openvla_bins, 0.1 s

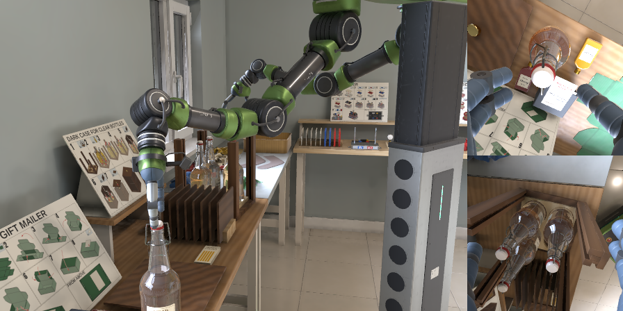R 15 -191 2052, -17 97 18, 98 18 -3, 126, tips 0 -75 145, 12 74 146, -12 74 146. L -176 129 988, 0 96 29, 12 29 -95, 66, tips 0 42 146, 12 -41 147, -12 -41 146. Base. Camera 1414, -1 -98 -21

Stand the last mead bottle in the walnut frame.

128 128 128 128 128 128 255 128 128 128 128 128 128 128 128 128 129 130 129 128 126 127 130 128 127 128 128 129 128 128 129 128 128 128 128
